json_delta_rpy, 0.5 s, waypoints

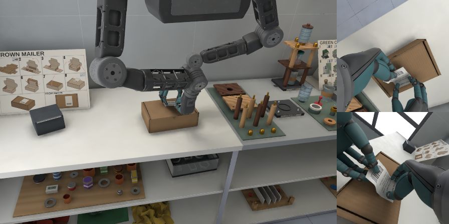R 147 -1 91, -4 2 -100, 7 100 2, 40, tips 15 19 124, 21 74 125, 4 74 124, -12 75 122. L 74 1 113, 87 0 -49, 49 0 87, 0, tips 15 -41 124, 22 -49 125, 5 -52 125, -12 -47 122. Base. Camera -872 456 762, 77 -33 -55, -37 -93 5

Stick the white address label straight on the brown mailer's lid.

{"right": {"position": {"x": -0.8, "y": -5.9, "z": -10.3}, "rotation": {"roll": -0.5, "pitch": -0.1, "yaw": 0.0}, "grip": 0.23, "thumb": {"thumb_x": 0.2, "thumb_y": 7.0, "thumb_z": 0.2}, "index": {"index_x": 0.0, "index_y": -4.0, "index_z": 0.0}, "middle": {"middle_x": 0.0, "middle_y": -1.0, "middle_z": 1.0}, "ring": {"ring_x": 0.1, "ring_y": 0.3, "ring_z": 0.0}}, "left": {"position": {"x": -1.0, "y": -0.2, "z": 0.5}, "thumb": {"thumb_x": 1.5, "thumb_y": -8.2, "thumb_z": -3.1}, "index": {"index_x": -0.9, "index_y": 3.9, "index_z": -2.0}, "middle": {"middle_x": 0.0, "middle_y": 2.0, "middle_z": -1.0}, "ring": {"ring_x": 0.0, "ring_y": 0.1, "ring_z": 0.0}}, "base": {"forward": 0.0, "left": -0.2, "turn_left": 0.0}}
